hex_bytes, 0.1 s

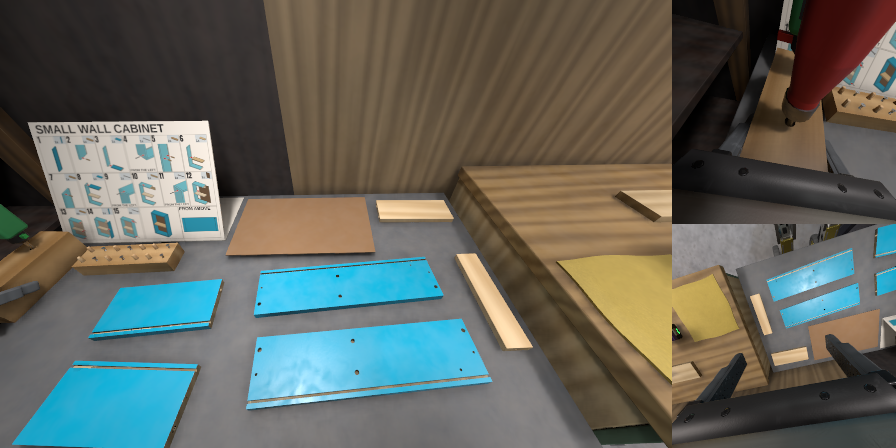R 206 -26 225, 0 100 0, -100 0 0, 110. L -684 425 245, 1 55 84, 100 0 -1, 70. Base. Head 0 44. Camera 462, 0 70 72, 100 0 0

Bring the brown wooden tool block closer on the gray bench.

80080080080080080000084C8007D2800800800747800800800800800
